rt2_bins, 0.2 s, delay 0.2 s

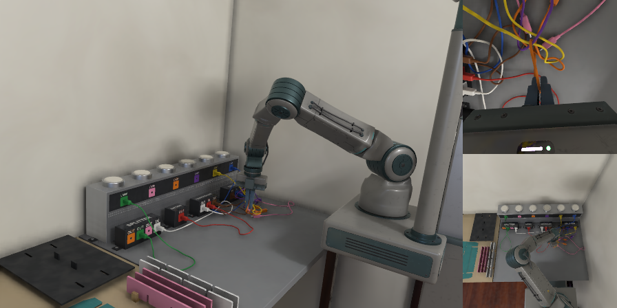R 527 18 68, 1 1 -100, -95 -31 -2, 3. Camera -154 1229 573, 53 -82 -22, -83 -55 8

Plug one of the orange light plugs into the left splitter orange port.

0 128 128 128 128 128 128 255
